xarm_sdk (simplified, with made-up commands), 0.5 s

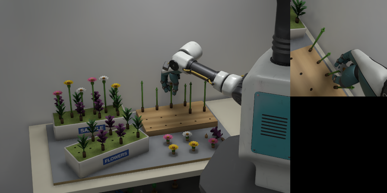R 530 -597 116, -1 -5 -100, 89 -45 1, 24, tips 15 27 125, 24 66 126, 6 66 125, -10 40 66, -21 39 59. Base. Camera -163 1013 989, 40 -79 -46, -90 -44 -2
arm.set_servo_cartesian([530.0, -597.2, 115.6, 179.3, 3.2, 62.9])
arm.set_gripper_position(210)
arm.move_thumb(15.4, 27.2, 124.6)
arm.move_index(24.0, 66.2, 125.8)
arm.move_middle(6.2, 65.7, 125.3)
arm.move_ring(-9.5, 40.3, 66.4)
arm.move_little(-20.8, 39.3, 59.3)
base.move(0.0, 0.0, 0.0)

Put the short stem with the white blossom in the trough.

arm.set_servo_cartesian([529.6, -597.1, 115.1, 179.2, 3.3, 62.9])
arm.set_gripper_position(106)
arm.move_thumb(15.4, 33.2, 124.6)
arm.move_index(24.0, 59.1, 125.8)
arm.move_middle(6.2, 60.7, 125.3)
arm.move_ring(-9.6, 39.6, 66.0)
arm.move_little(-21.4, 39.4, 59.3)
base.move(0.2, 0.1, 0.0)
